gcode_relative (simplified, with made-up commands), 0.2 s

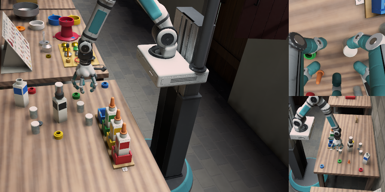R 456 -61 135, -1 1 -100, 92 39 0, 65, tips 0 -40 146, 38 -13 146, 24 32 147, -24 33 146, -38 -12 146. Base. Camera 737 1358 1093, -34 -75 -56, -94 34 11

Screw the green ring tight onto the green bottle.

G91 G1 X14.9 Y-44.0 Z-26.7 A-0.1 B-0.1 C-2.8 S64.5
